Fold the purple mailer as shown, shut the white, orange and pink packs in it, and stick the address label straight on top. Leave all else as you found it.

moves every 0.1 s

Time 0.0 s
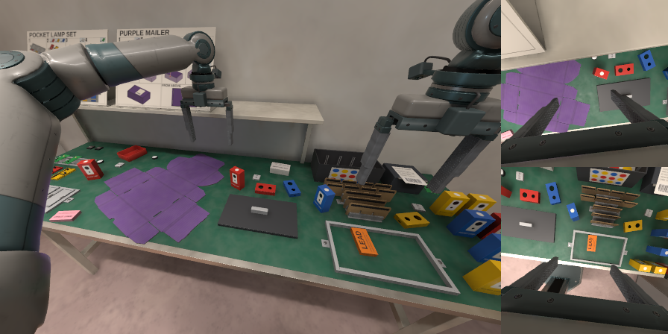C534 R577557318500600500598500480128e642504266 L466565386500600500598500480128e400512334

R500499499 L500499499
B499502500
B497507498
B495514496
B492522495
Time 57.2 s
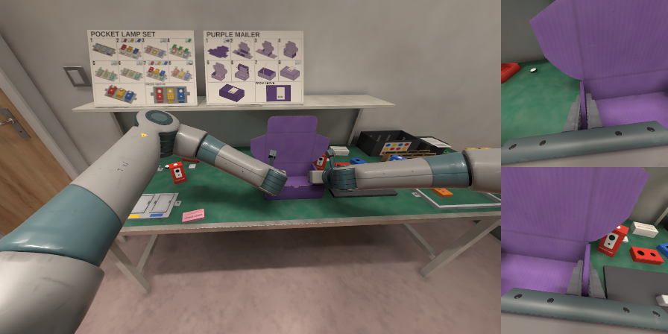C534 R571617406497558581600500503010e628537302 L515614405497553585600499504009e440542352

L498523503501499501500
L498525503502500501500
L498525504
L498523504505499501510
L498521506e509518502
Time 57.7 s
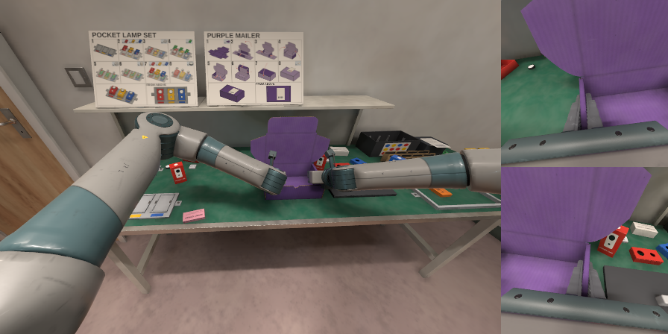C534 R571617407498558581600500503010e628537303 L515616406497556583600500504014e440543353

Le509517502
L497517506
L497509506508498502490
L497502505507498502488
hold
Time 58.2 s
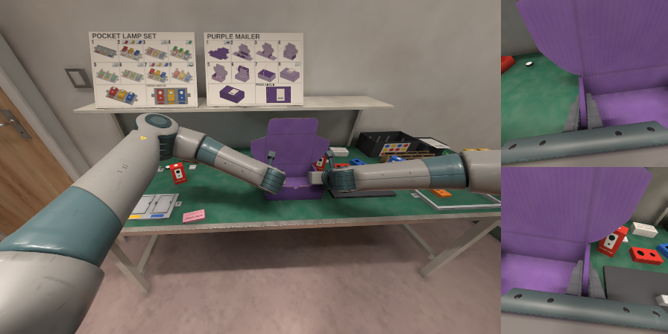C534 R571618406498558581600500503010e628538302 L515618405498559580600499504010e439544353

L498502506
L499503506509499501500
L499504505508499501497
Le510505500
hold
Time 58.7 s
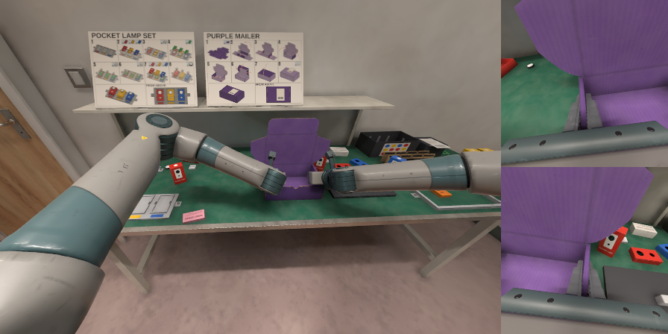C534 R571617406498557582600500503010e629538302 L515617405497558582600500503009e440543352

hold
hold
L498505505
R499507503506499501504 L499503505507499500505
R498500508505499501500 L499498504506499500500
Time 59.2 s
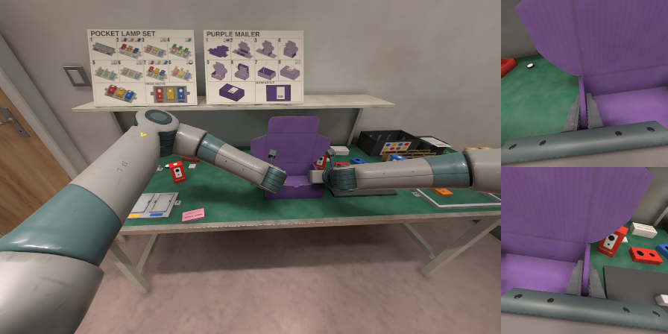C534 R571616406497558582600500503014e628537302 L515616405497557582600500503014e440541352

R498486503503499500512e502496498 L499486497501499500512
R500467491500500499500e503473491 L499467486493499500500
R501449473498500499500e511462479 L499451476486499500500
R502439458496501500500e518460470 L500444469481500499500
R501442450495500500500e518461466 L501453471479500499500
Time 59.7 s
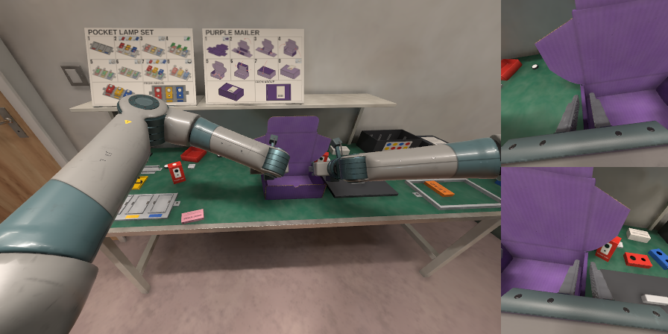C534 R570603399497560580600500504026e631526294 L514603398497567574600500504026e436530349

R501450446493500500500e514458465 L502465476479500499500
R500466455493500499500 L502475480480500499500
R499484475496500500500 L502479482482500499500
R500498493 L501484486487500499500
R499503502500500500500 L501491493492500499500
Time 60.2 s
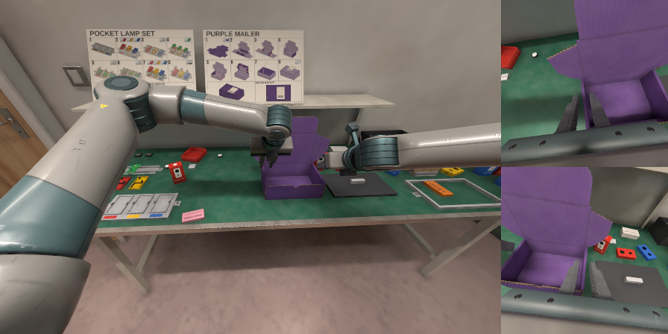C534 R570590385497565576600501504026e635515285 L516592390498585553600500504026e433522347

hold
R499500500
L499499498
hold
hold
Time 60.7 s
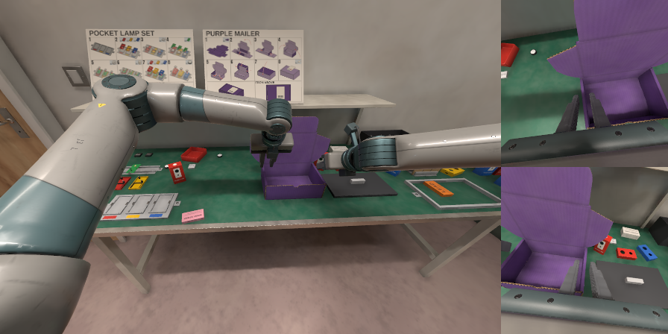C534 R570590385497564576600500504026e635516285 L516591389498587550600500504026e433522346

hold
R499499499 L498500499
hold
L498500499
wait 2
B500498501
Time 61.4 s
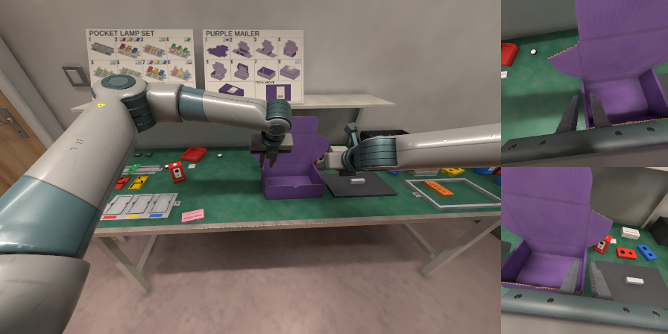C534 R570590385497565576600500504026e635516285 L515591389498587550600500504026e432522346

B501491504
B502481509
R501500498 B503470515
B503461519
B504453523
